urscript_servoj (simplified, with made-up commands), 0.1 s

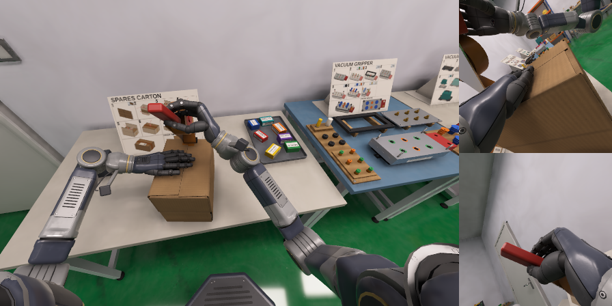R joints 0 29 -32 93 122 -23 -29, 479 134 1165, -10 98 17, 79 -3 62, 16, tips 13 28 124, 21 59 125, 3 60 126, -12 61 121, -28 61 109. L joints 65 47 -65 84 103 -83 -71, 469 189 905, 10 -44 -89, -18 88 -45, 28, tips 51 -105 74, 26 -142 99, 4 -153 102, -18 -144 98, -40 -123 85. Torso joints 547. Base. Head -3 47. Camera 112 -3 1408, 68 -4 -73, -5 -100 0
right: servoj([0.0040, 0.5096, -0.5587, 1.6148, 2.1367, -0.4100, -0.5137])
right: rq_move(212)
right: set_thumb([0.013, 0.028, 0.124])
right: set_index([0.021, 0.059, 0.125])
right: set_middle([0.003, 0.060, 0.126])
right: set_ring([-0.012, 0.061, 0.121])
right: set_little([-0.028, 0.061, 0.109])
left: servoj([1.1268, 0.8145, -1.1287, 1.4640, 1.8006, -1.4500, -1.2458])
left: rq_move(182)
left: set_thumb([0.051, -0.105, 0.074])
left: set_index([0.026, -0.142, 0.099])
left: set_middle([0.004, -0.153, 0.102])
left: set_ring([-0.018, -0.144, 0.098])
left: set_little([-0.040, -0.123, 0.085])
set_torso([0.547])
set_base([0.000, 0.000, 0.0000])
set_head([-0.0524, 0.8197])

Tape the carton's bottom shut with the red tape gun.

right: servoj([0.0100, 0.5106, -0.5688, 1.6161, 2.1283, -0.4011, -0.4942])
right: rq_move(252)
right: set_thumb([0.023, 0.062, 0.110])
right: set_index([0.020, 0.047, 0.121])
right: set_middle([0.004, 0.054, 0.123])
right: set_ring([-0.012, 0.057, 0.119])
right: set_little([-0.029, 0.056, 0.108])
left: servoj([1.1424, 0.8592, -1.1030, 1.4626, 1.8126, -1.4985, -1.2361])
left: rq_move(177)
left: set_thumb([0.053, -0.104, 0.074])
left: set_index([0.027, -0.144, 0.095])
left: set_ring([-0.018, -0.143, 0.099])
set_base([0.000, 0.000, -0.0002])
